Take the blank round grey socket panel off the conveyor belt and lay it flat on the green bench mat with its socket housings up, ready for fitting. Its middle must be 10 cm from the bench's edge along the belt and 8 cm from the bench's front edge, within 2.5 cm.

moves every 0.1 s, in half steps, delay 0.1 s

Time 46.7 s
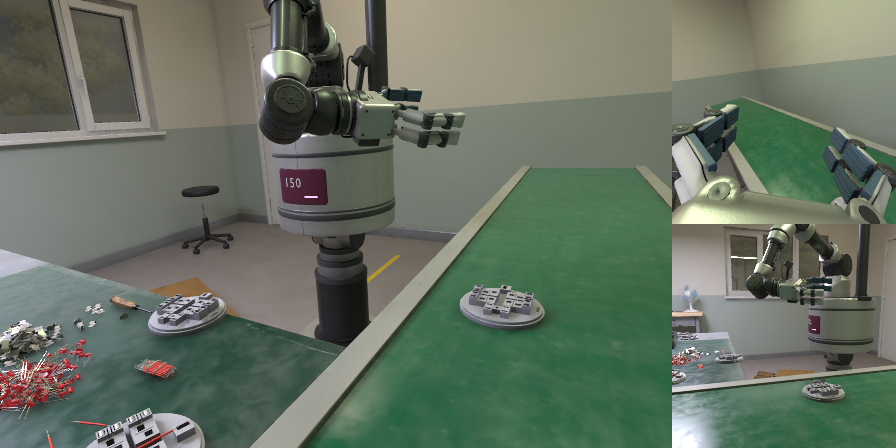C514 R541499416594507534530534411120e484427441

hold
R502506491497504503500
R506518478496510507500
R507536468494518513500
R508554464493526517493
R506564466490530520500
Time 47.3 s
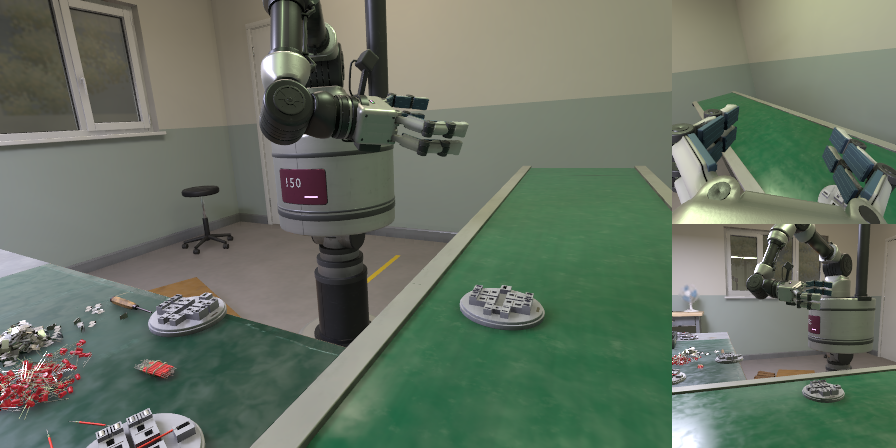C514 R542506411596515523517532407117e484427441

R507570468489530522489
R505570473489528522500
R504570474490528520491
R504572474490530520500
R506572476490530520491
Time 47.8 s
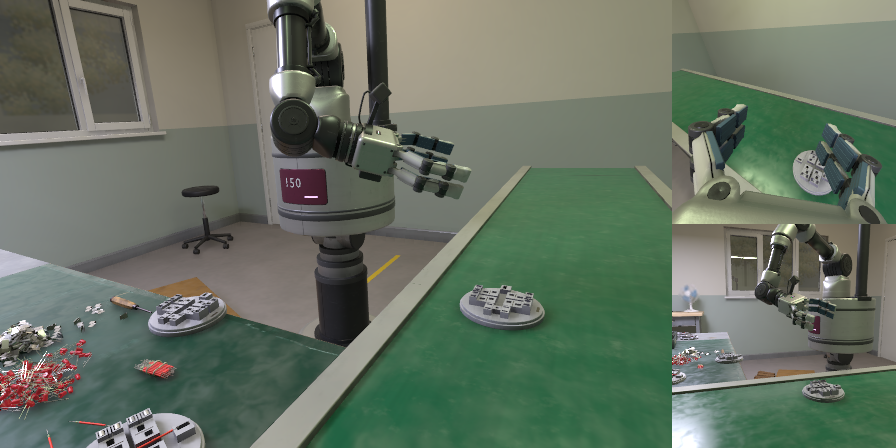C514 R544526403593535493484523404100e485428440

R504572477490530520500
R503572479489530522490
R503572479489530522500
R503572479491528522495
R503568481491526519500
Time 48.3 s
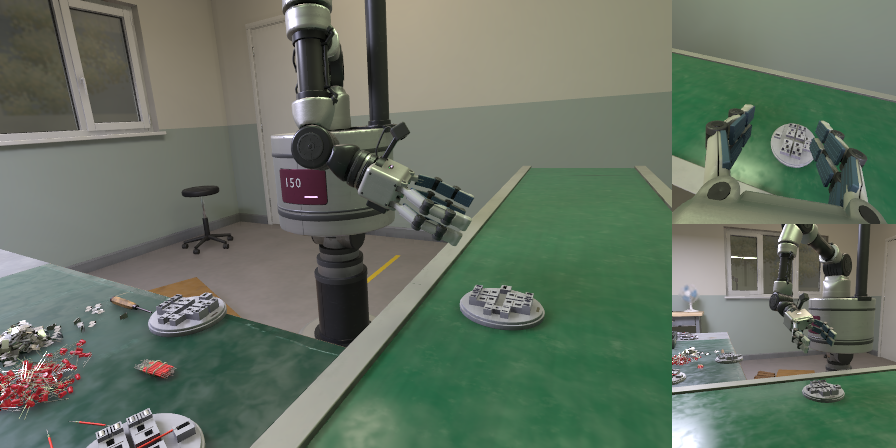C514 R544542398582548469460510409087e491432438

R502558483491524516500
R501544487494520513500
R501532490496514510500
R501520496496508507500
R501510499
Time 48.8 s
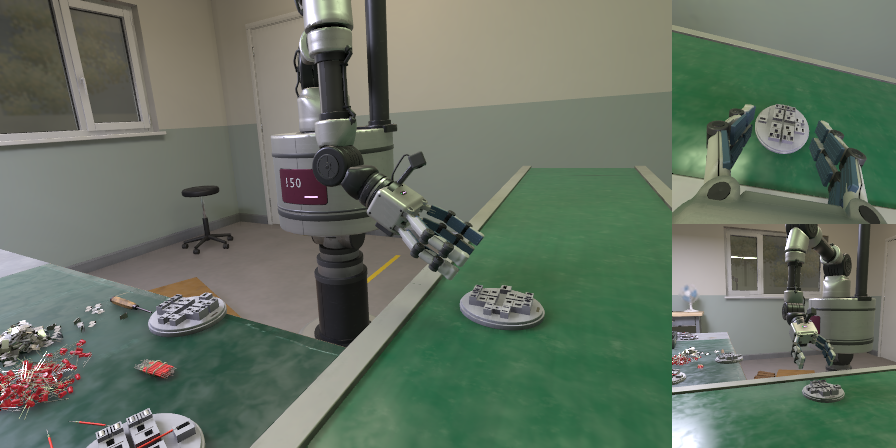C514 R545553395571554455446501416087e498437437

R501502499499502501500
hold
hold
R501502499500500500492
R507510493500498500500
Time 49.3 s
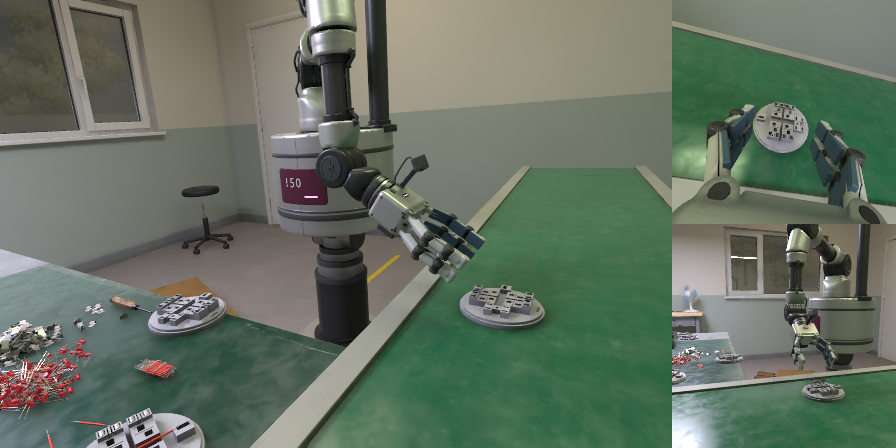C514 R545554394570554454446500416085e498438437

R515520486500498500483
R520530483501498499500
R522532485503498500490
R518530489
R514522491500500500497
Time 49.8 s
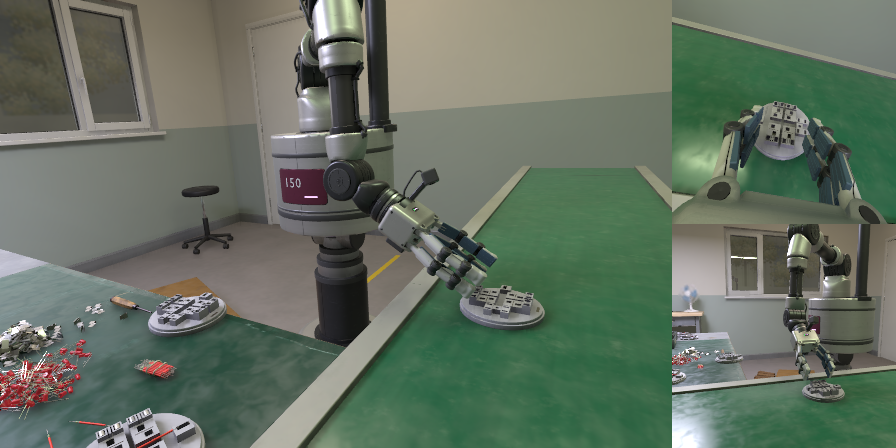C514 R550561391571555456447501415064e501445435

R508514494
R504506496
R501504499
hold
hold
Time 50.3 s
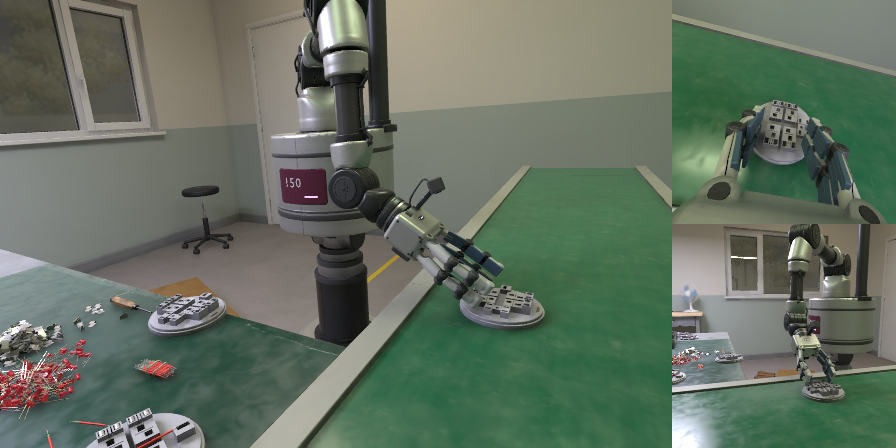C514 R551562390571554456447501415064e502447435

R500498500499500501476
hold
hold
hold
hold
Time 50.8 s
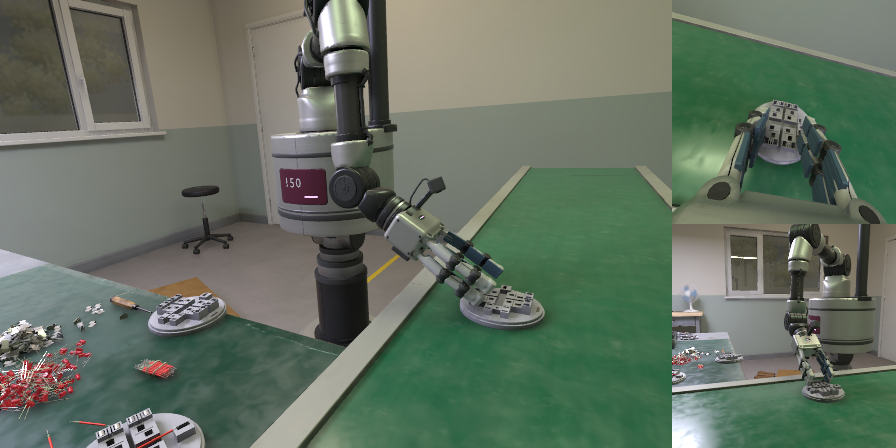C514 R551562390571554455447500415047e503447435

hold
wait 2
R497486497500500500490
R490470494
R469454483500506500500
R444450472501514499500
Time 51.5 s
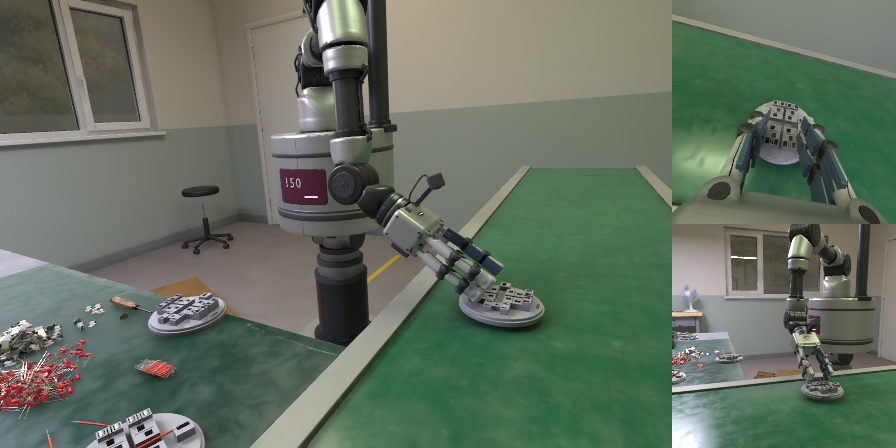C514 R549558389571554455447500415046e501442436

R420456461501524499500
R404468458500532500500
R393478458499536501500
R388484460500536500500
R387490462500536500500
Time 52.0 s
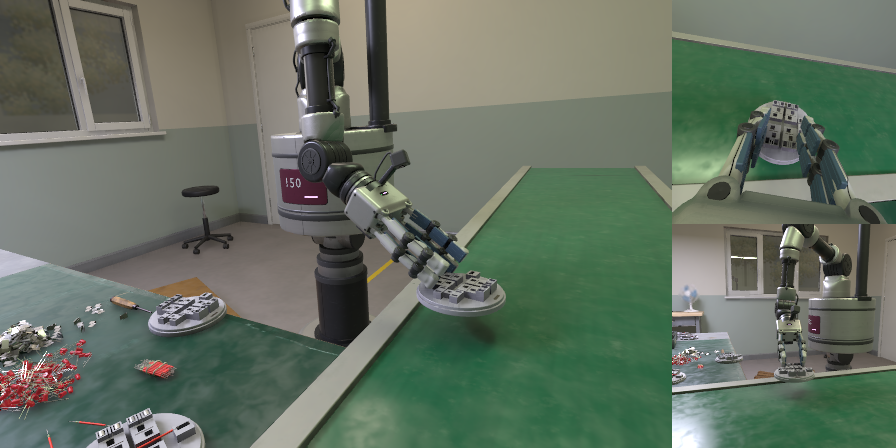C514 R527549380558555440428500431046e488434438

R386494466500538500500
R385498470500538500500
R385500476500536500500
R384504477499536501500
R384508483499538501500
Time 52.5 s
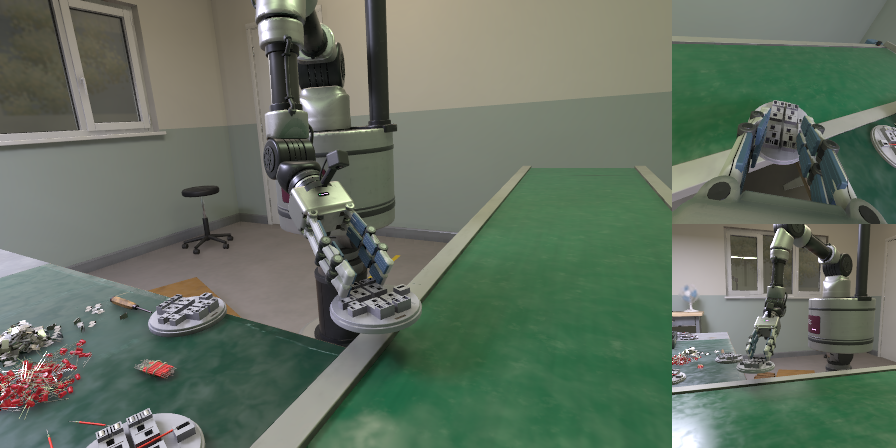C514 R498548372537554425410501456046e476434439

R382514486500538500500
R385520489500536500500
R400530495501528501500
R419540498501522501500
R449542500
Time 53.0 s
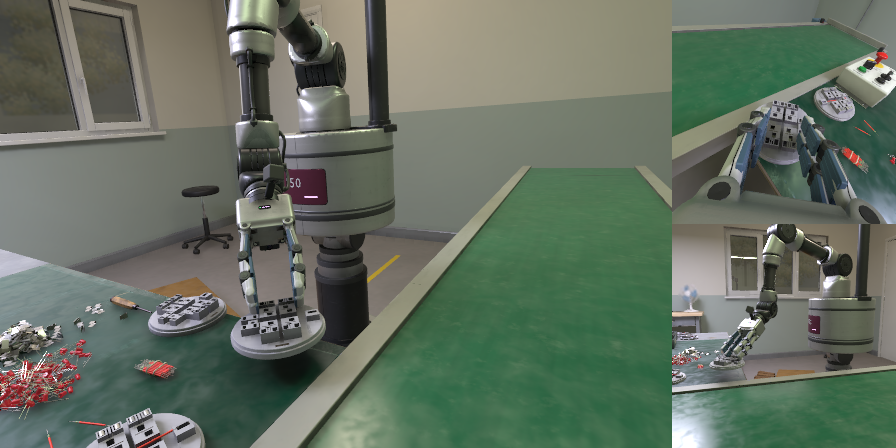C514 R468554369513555417401501485046e466439440

R473538500
R492522501
R499508501
hold
hold
